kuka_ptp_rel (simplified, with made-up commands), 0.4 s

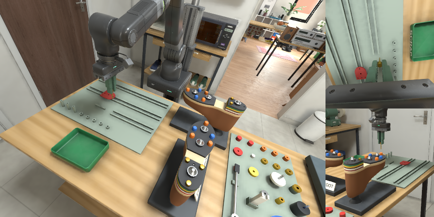R joints 0 37 73 0 70 -90, 601 -61 174, 0 0 -100, 100 0 0, 10. Torso joints 412. Base. Camera 982 286 541, -72 -22 -66, -42 89 15

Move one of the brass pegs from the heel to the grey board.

PTP_REL {A1 8.26, A2 7.15, A3 -7.41, A4 0.02, A5 0.24, A6 -8.27}
GRIP(0.2)
